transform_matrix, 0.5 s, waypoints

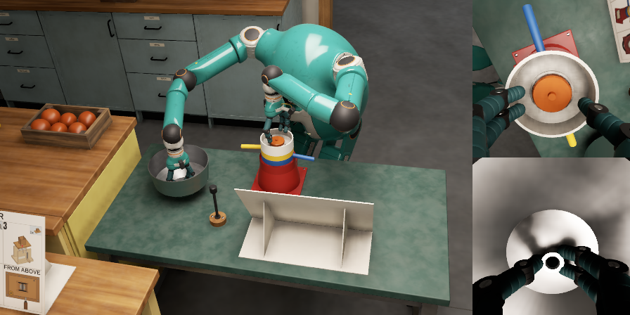R 603 -160 766, 0 0 -100, -97 26 0, 15, tips 0 -17 145, 12 15 146, -12 15 146. L 343 111 966, 0 2 -100, 100 8 0, 62, tips 0 40 146, 12 -39 147, -12 -39 146. Base. Camera 1540 1204 2101, -53 -59 -60, -69 72 -9
right matrix: -0.258 -0.966 -0.003 0.603 -0.966 0.258 0.000 -0.160 0.001 0.003 -1.000 0.766; gripper: 0.015; thumb: 0.000 -0.017 0.145; index: 0.012 0.015 0.146; middle: -0.012 0.015 0.146
left matrix: -0.080 0.997 0.001 0.343 0.997 0.080 0.021 0.111 0.021 0.003 -1.000 0.966; gripper: 0.062; thumb: 0.000 0.040 0.146; index: 0.012 -0.039 0.147; middle: -0.012 -0.039 0.146
base: 0.000 0.000 0.000

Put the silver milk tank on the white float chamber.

right matrix: -0.254 -0.967 -0.002 0.561 -0.967 0.254 0.004 -0.145 -0.003 0.003 -1.000 0.836; gripper: 0.000; thumb: 0.000 0.010 0.131; index: 0.012 -0.006 0.137; middle: -0.012 -0.006 0.137
left matrix: -0.080 0.997 0.001 0.355 0.997 0.080 0.021 0.170 0.021 0.003 -1.000 1.011; gripper: 0.063; thumb: 0.000 0.041 0.146
